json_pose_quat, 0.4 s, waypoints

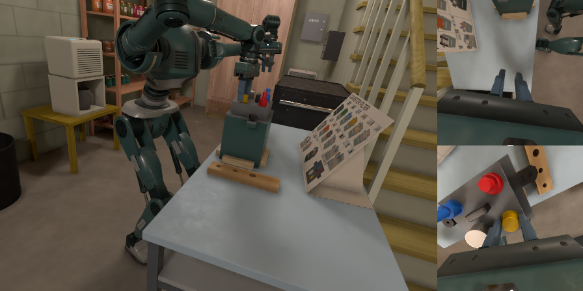R 421 -53 242, 2 1 -100, -1 -100 -1, 38. L 350 298 316, 15 -15 -98, -99 -3 -15, 22. Base. Camera 817 -897 433, -45 80 -39, 84 53 13
{"right": {"position": [0.421, -0.053, 0.242], "rotation": [0.003, -1.000, 0.003, -0.009], "gripper": 0.038}, "left": {"position": [0.350, 0.298, 0.316], "rotation": [0.001, 0.709, -0.698, 0.105], "gripper": 0.022}, "base": [0.000, 0.000, 0.000]}

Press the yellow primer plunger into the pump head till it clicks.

{"right": {"position": [0.421, -0.053, 0.245], "rotation": [0.003, -1.000, 0.003, -0.007]}}
